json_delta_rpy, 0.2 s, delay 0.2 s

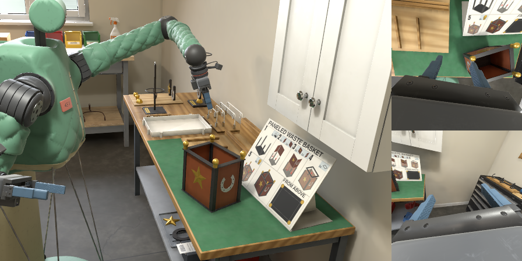R 346 -627 341, 100 3 -7, 6 -90 42, 110. L 673 166 332, 30 6 -95, 22 -98 1, 66. Camera 727 -1422 846, -6 93 -37, 100 8 5

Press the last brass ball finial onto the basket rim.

{"right": {"position": {"x": 0.8, "y": 0.0, "z": -0.3}}, "left": {"position": {"x": -1.4, "y": 4.2, "z": 2.7}}}
